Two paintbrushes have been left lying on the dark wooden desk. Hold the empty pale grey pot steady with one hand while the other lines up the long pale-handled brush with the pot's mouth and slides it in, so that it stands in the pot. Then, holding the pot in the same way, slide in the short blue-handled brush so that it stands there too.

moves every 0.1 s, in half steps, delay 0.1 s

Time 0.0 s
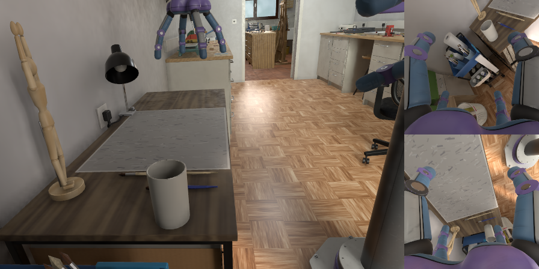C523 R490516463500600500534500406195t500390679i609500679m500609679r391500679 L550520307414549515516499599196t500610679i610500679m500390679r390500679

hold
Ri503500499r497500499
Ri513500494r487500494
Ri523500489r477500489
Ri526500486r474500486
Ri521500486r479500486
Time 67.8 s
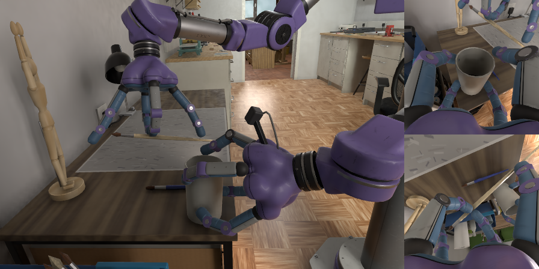C523 R467554383501592461541464416004t500489662i621500674m500513662r373500673 L497570353418537543509434575105t500573679i551500678m502448678r445502679

R504458478477472509500
R505458479477472509500
R508458480478472510500
R508456480478472510500
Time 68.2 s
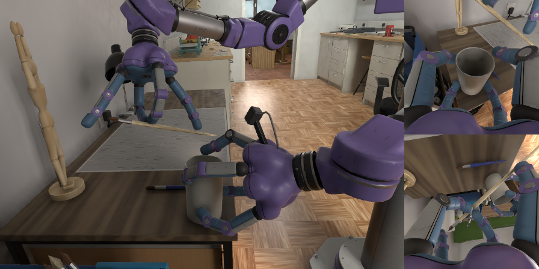C523 R469545378505584447560455434004t500489662i621500674m500513662r373500673 L497571353418537543509434575105t500573679i551500678m502448678r445502679

R508456480478474510500
R508456480476474511500
R511456480476474511500
R513456479476474511500
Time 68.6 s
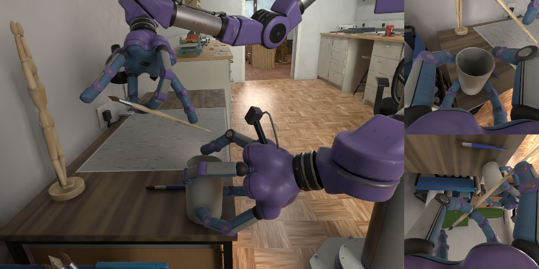C523 R471535373510576435575452455004t500489662i621500674m500513662r373500673 L497571353418537543509434575105t500573679i551500678m502448678r445502679

R514456481477474513500
R514458481476474514500
R515460480476474514500
R516462482476476514500
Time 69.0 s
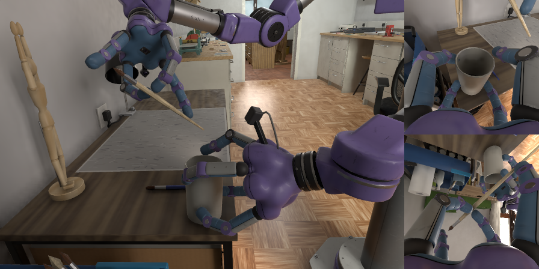C523 R474526368516565426586454479004t500489662i621500674m500513662r373500673 L497571353418537543509434575105t500573679i551500678m502448678r445502679

R518462480476476514500
R521464481476476514500
R521466478476476514500
R523470480476476514500
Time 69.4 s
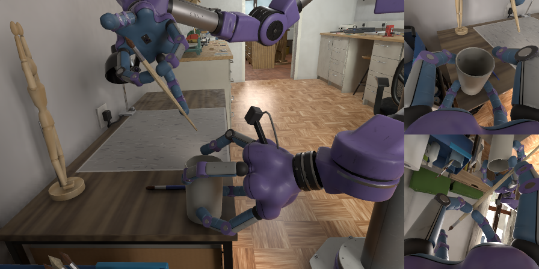C523 R478517364524554419593462502004t500489662i621500674m500513662r373500673 L497571353418537543509434575105t500573679i551500678m502448678r445502679

R524474479476476514500
R529478478476478514500
R531484479474478515500
R534490479474478515500
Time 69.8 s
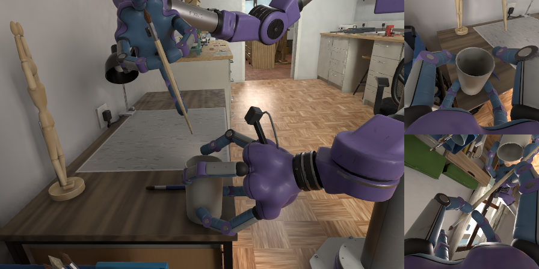C523 R484511359533542415594475524004t500489662i621500674m500513662r373500673 L497571353418537543509434575105t500573679i551500678m502448678r445502679

R537494480476478514500
R538498481477480513500
R533504485480484509500
R527506486483486507500
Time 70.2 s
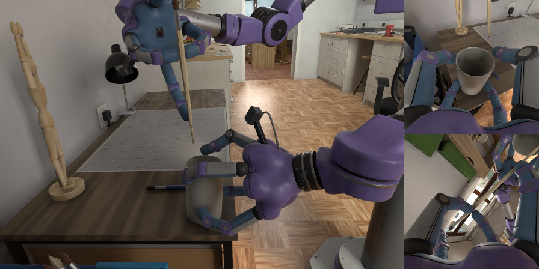C523 R492509355542531415590491542004t500489662i621500674m500513662r373500673 L497571353418537543509434575105t500573679i551500678m502448678r445502679

R520506491489490505500
R514504495492494503500
hold
R503502501
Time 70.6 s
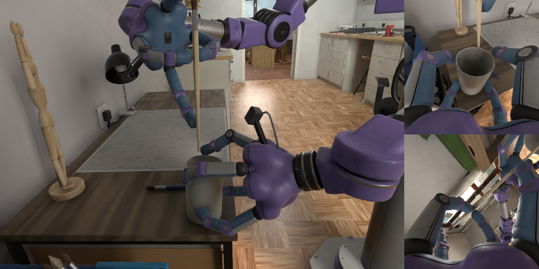C523 R496510353547524415587499549004t500489662i621500674m500513662r373500673 L497570353418537543509434575105t500573679i551500678m502448678r445502679

hold
R500500500
hold
hold
hold
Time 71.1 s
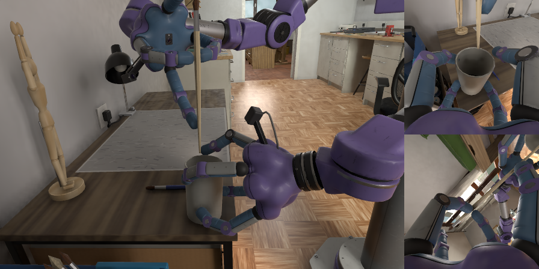C523 R497510353548524415587499549004t500489662i621500674m500513662r373500673 L497571353418537543509434575105t500573679i551500678m502448678r445502679

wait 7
R500502500
R500508500
R498518501
R497534502
R498548504
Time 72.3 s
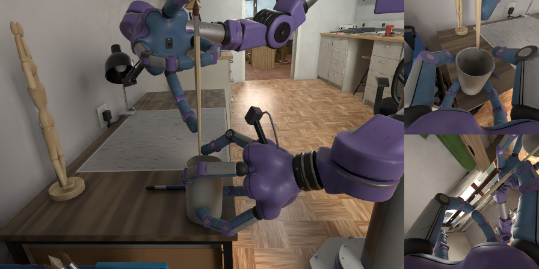C523 R496513353548524415587499549004t500489662i621500674m500513662r373500673 L497571353418537543509434575105t500573679i551500678m502448678r445502679

R498554504502500503500
R497550507505500504500
R495538511512500507500
R493530514520500511500
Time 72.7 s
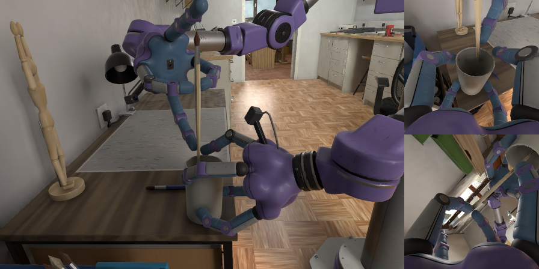C523 R496523354548527416587500549004t500489662i621500674m500513662r373500673 L497571353418538543509434575105t500573679i551500678m502448678r445502679

R492522513523500513500
R494522509526500514500
R499532498527500515500
R507542488527500515500
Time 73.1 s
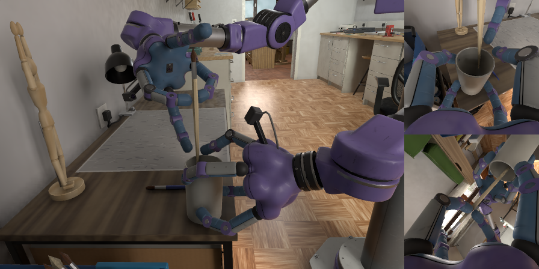C523 R494529357544545422587500549004t500490662i621500674m500513662r373500673 L497571353418537543509434575105t500573679i551500678m502448678r445502679

R510546483525500515500
R510544483522500514500
R509538484518500509500
R507528486514500507500
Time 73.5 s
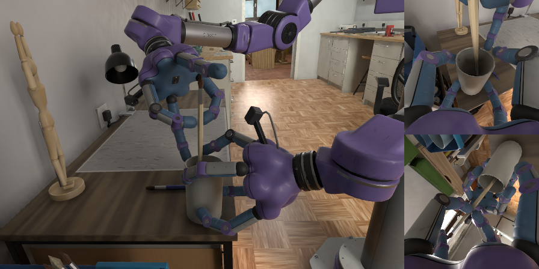C523 R496540354539561431587500549004t500490662i621500674m500513662r373500673 L497571353418537543509434575105t500573679i551500678m502448678r445502679

R506518491509500506500
R504512495505500504500
hold
hold
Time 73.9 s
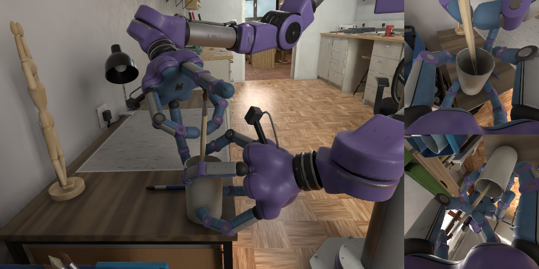C523 R497543352537566435587500549004t500489662i621500674m499513662r373500673 L497571353418538543509434575105t500573679i551500678m502448678r445502679

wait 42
Rm501497498
Rt500501499m501499499r498500499
Rt500499500m500501500r499500500
Rt500497500m500503500
Rt500495500m500505500
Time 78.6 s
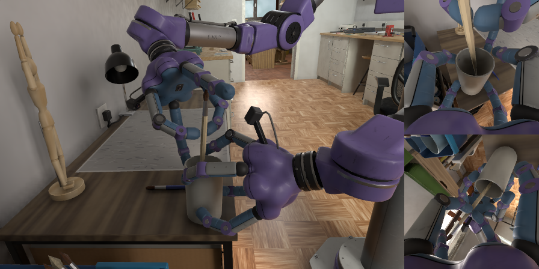C523 R497543352537567435587500549005t500489662i621500674m500514662r373500673 L497571353418538543509434575105t500573679i551500678m502448678r445502679

Rt500489500i511500494m500508500r491500494
Ri515500491r493500495
Rt500494501i515500490m500505501r487500491
Ri513500491r492500494
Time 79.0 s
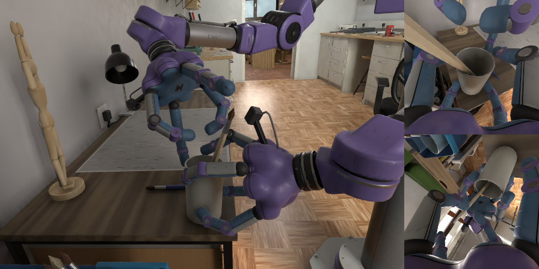C523 R497543352537567435587500549023t500478662i632500668m500521662r368500669 L497571353418537543509434575105t500573679i551500678m502448678r445502679

Rr490500492
Ri507500495r492500493
Ri504500496
R500498500r495500496
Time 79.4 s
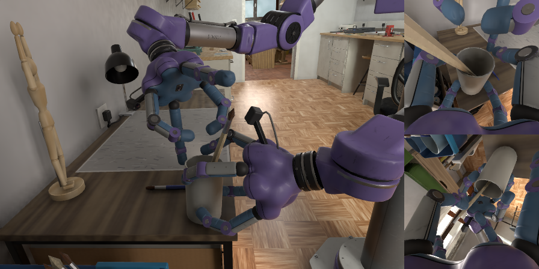C523 R497543352537567435587500549025t500478663i644500660m500523663r358500661 L497571353418537543509434575105t500573679i551500678m502448678r445502679

R498496501i502500498
R498494501r497500497
R496490508
R493488514
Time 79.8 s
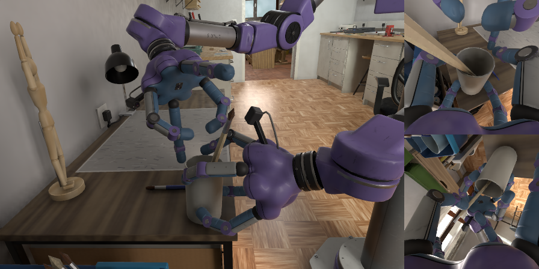C523 R497542352537567435587500549025t500478663i646500657m500523663r354500658 L497571353418537543509434575105t500573679i551500678m502449678r445502679

R485484525
R479480533
R475476541502502499500
R473478545503504498500
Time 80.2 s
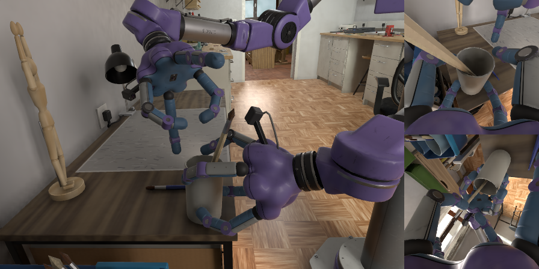C523 R493539358537567435587500549025t500478663i646500657m500523663r354500657 L497571353418537543509434575105t500573679i551500678m502449678r445502679

R473484542505510497500
R475490534507514493500
R476500526510520490500
R479508515512524489500
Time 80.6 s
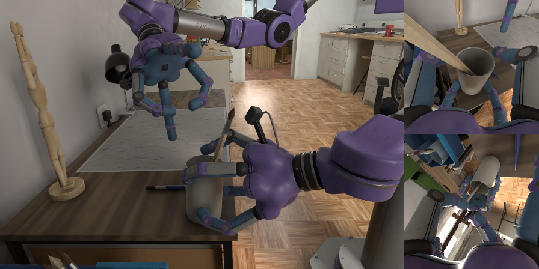C523 R488536366534568435591494541025t500478663i646500657m500523663r354500657 L497570353418537543509434575105t500573679i551500678m502449678r445502679

R481516508514528488500
R482518502515532487500
R482520502515532487500
R483520504514532488500
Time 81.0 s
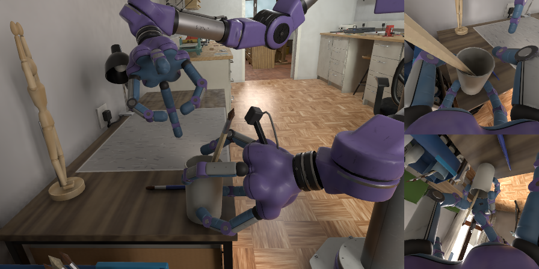C523 R483539368526572436596482520025t500478663i646500657m500523663r354500657 L497571353418537543509434575105t500573679i551500678m502449678r445502679

R483520504514534488500
R485520503514534488500
R485522503514532488500
R485522503514532488500
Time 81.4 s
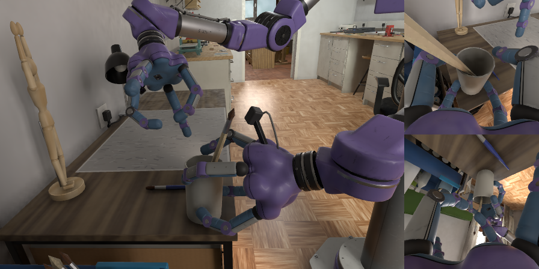C523 R479544369518577438596472494025t500478663i646500657m500523663r354500657 L497571353418537543509434575105t500573679i551500678m502449678r445502679

R486520505514532488500
R486520505514534488500
R485522503514534488500
R485522503514534488500
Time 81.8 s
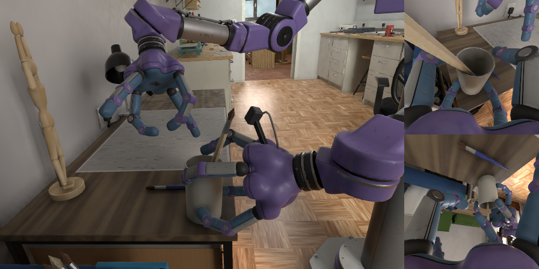C523 R476548370511581443588466468025t500478663i646500657m500523663r354500657 L497571353418537543509434575105t500573679i551500678m502449678r445502679

R486522505512532489500
R487522506513532491500
R487522506515534490500
R489520505514534488500
